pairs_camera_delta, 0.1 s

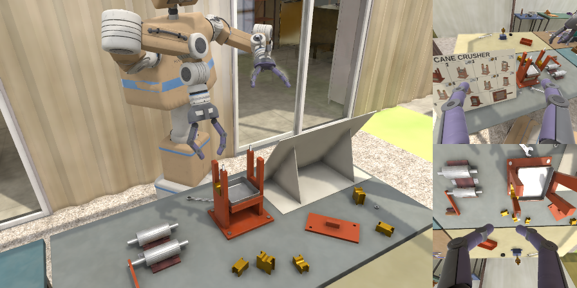R -18 25 936, 19 97 18, 93 -23 30, 39, tips 0 -28 146, 0 28 147. L 214 -235 1242, 14 85 -51, -98 4 -20, 126, tips 0 75 146, 0 -74 147. Base. Camera 788, -5 -87 -49

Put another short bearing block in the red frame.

R: position x=-9 y=+37 z=-23 rotation rx=-1.3 ry=+3.8 rz=+2.7 grip=-1 thumb thumb_x=+0 thumb_y=+0 thumb_z=+0 index index_x=+0 index_y=+0 index_z=+0 | L: position x=+0 y=+0 z=+0 rotation rx=+0.0 ry=+0.0 rz=-0.1 | base forward=+0 left=+0 turn_left=+0.0
